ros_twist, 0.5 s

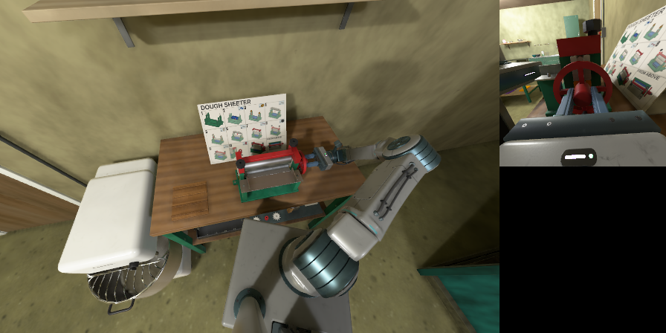R 494 4 86, -39 92 0, 92 39 -1, 31. Base. Head 11 56. Camera -7 164 735, 54 11 -83, 20 -98 0

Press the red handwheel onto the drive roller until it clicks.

twist: {linear: {x: -0.011, y: 0.027, z: -0.002}, angular: {x: -0.01, y: 0.00, z: 0.00}}
gripper: {position: 0.021}
cmd_vel: {linear: {x: 0.000, y: 0.000}, angular: {z: -0.004}}
head: {pan: 0.00, tilt: 0.00}
